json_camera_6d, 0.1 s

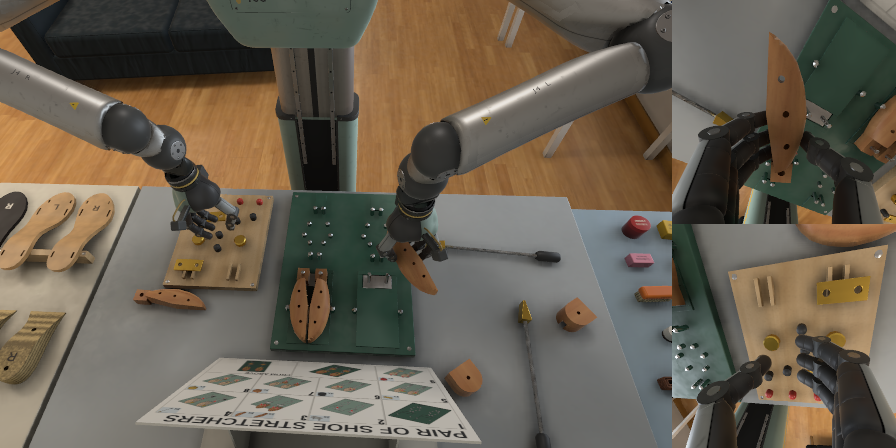R -258 2 856, 18 58 80, -98 4 20, 28, tips 0 -24 145, 23 22 146, 0 22 146, -23 22 146. L 139 56 784, 3 57 82, -93 32 -19, 25, tips 0 25 144, 23 -22 146, 0 -17 146, -23 -17 146. Base. Camera 775, -2 -57 -82
{"right": {"position": [-0.258, 0.002, 0.856], "rotation": [-0.083, 0.815, -0.573, -0.980, 0.038, 0.195], "gripper": 0.028, "thumb": [0.000, -0.024, 0.145], "index": [0.023, 0.022, 0.146], "middle": [0.000, 0.022, 0.146], "ring": [-0.023, 0.022, 0.146]}, "left": {"position": [0.139, 0.056, 0.784], "rotation": [0.372, 0.760, -0.532, -0.928, 0.320, -0.191], "gripper": 0.025, "thumb": [0.000, 0.025, 0.144], "index": [0.023, -0.022, 0.146], "middle": [0.000, -0.017, 0.146], "ring": [-0.023, -0.017, 0.146]}, "base": [0.000, 0.000, 0.000]}

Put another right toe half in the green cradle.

{"right": {"position": [-0.259, 0.003, 0.856], "rotation": [-0.083, 0.816, -0.572, -0.980, 0.037, 0.195], "gripper": 0.028, "thumb": [0.000, -0.024, 0.145], "index": [0.023, 0.022, 0.146], "middle": [0.000, 0.022, 0.146], "ring": [-0.023, 0.022, 0.146]}, "left": {"position": [0.092, 0.090, 0.765], "rotation": [0.111, 0.819, -0.564, -0.994, 0.106, -0.041], "gripper": 0.010, "thumb": [0.000, -0.004, 0.132], "index": [0.023, -0.005, 0.140], "middle": [0.000, -0.001, 0.140], "ring": [-0.023, -0.002, 0.140]}, "base": [0.000, 0.000, 0.000]}
